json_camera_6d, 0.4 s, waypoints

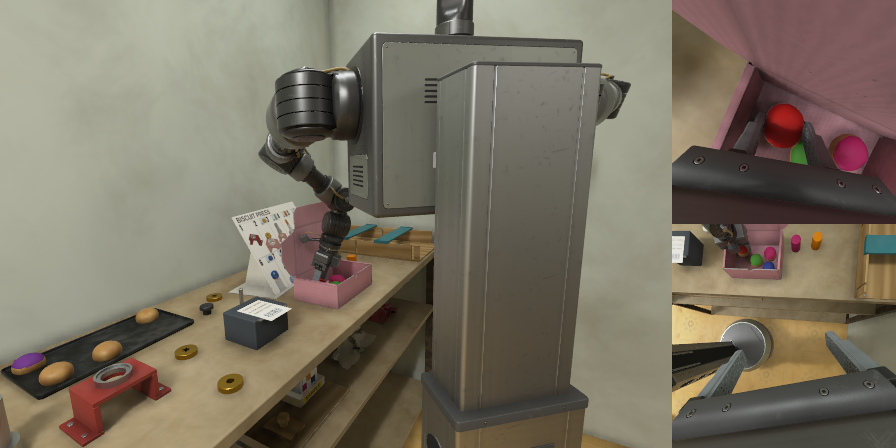R 392 -142 1082, -38 89 27, 24 -18 95, 110. L -58 192 1130, -28 92 28, 33 -18 93, 50. Base. Camera 440, -3 -98 -18
{"right": {"position": [0.392, -0.142, 1.082], "rotation": [-0.894, -0.425, 0.145, 0.243, -0.184, 0.952], "gripper": 0.110}, "left": {"position": [-0.058, 0.192, 1.130], "rotation": [-0.903, -0.351, 0.249, 0.325, -0.178, 0.929], "gripper": 0.050}, "base": [0.000, 0.000, 0.000]}

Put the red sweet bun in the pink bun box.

{"right": {"position": [0.392, -0.142, 1.082], "rotation": [-0.893, -0.426, 0.146, 0.243, -0.184, 0.953], "gripper": 0.110}, "left": {"position": [-0.058, 0.212, 1.134], "rotation": [-0.904, -0.352, 0.244, 0.322, -0.181, 0.929], "gripper": 0.062}, "base": [0.000, 0.000, -0.001]}
